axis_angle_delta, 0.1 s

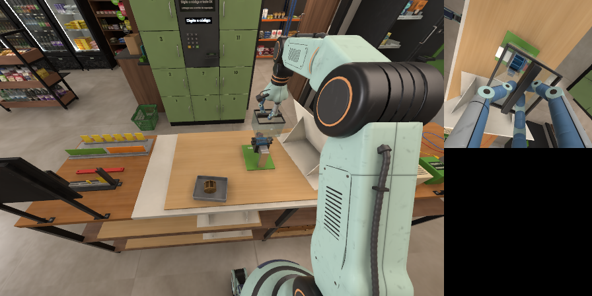R 587 -42 1168, 5 -1 -100, 100 1 5, 15, tips 0 -11 148, 13 13 147, -13 13 148. Base. Head -4 48. Camera 49 205 1559, 67 -4 -74, -7 -100 0

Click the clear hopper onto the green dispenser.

position: 0.1 0.1 -0.4; rotation: -0.45 0.89 0.03 0.8; gripper: 0.1; thumb: 0.0 2.3 -1.3; index: -1.0 -1.5 -0.7; middle: 1.0 -1.5 -0.7
base: 0.0 0.0 0.0
